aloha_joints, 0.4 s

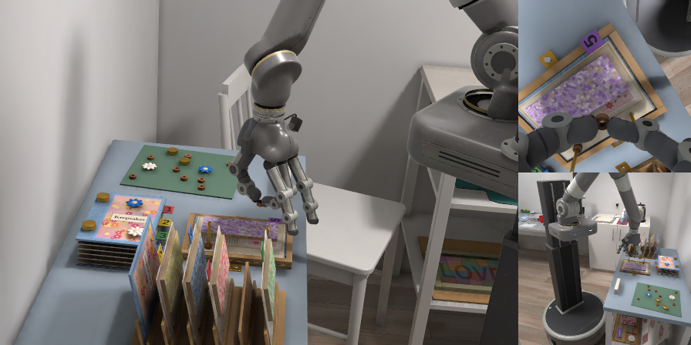R joints -13 37 32 125 -50 33 -107, 376 282 96, -1 0 -100, -100 6 1, 8, tips 0 -19 158, 30 100 173, 0 13 160, -30 100 173. Torso joints 830. Base. Camera -428 1441 866, 51 -73 -45, -79 -60 7
[-0.224, 0.649, 0.563, 2.190, -0.874, 0.579, -1.873, 0.05, 0.000, -0.019, 0.158, 0.030, 0.100, 0.173, 0.000, 0.013, 0.160, -0.030, 0.100, 0.173, 0.830, 0.000, 0.000, 0.000]

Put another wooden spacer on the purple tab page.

[-0.331, 0.619, 0.589, 2.221, -0.880, 0.576, -1.860, 0.00, 0.000, -0.016, 0.156, 0.030, 0.100, 0.173, 0.000, 0.009, 0.158, -0.030, 0.100, 0.173, 0.831, 0.000, 0.000, 0.000]
